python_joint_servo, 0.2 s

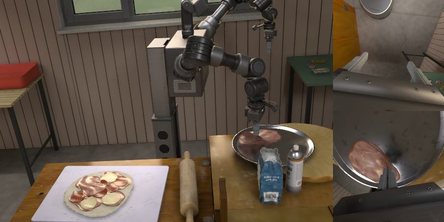R joints -23 124 8 114 -59 21 -36, 402 -514 188, 1 2 -100, -25 -97 -2, 2. L joints 139 36 -125 110 -74 35 157, 478 296 308, 0 0 -100, 0 100 0, 110. Torso joints 768. Base. Camera 378 -1934 978, -22 88 -43, 98 20 -9
right.servo_j([-0.404, 2.158, 0.141, 1.998, -1.026, 0.366, -0.627])
right.gripper.move(0.002)
left.servo_j([2.424, 0.628, -2.174, 1.926, -1.300, 0.605, 2.743])
left.gripper.move(0.110)
torso.move(0.768)
base.move(0.000, 0.000, 0.000)

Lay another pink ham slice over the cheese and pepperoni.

right.servo_j([-0.321, 2.187, 0.127, 1.996, -1.074, 0.430, -0.642])
right.gripper.move(0.000)
left.servo_j([2.425, 0.631, -2.174, 1.928, -1.300, 0.604, 2.744])
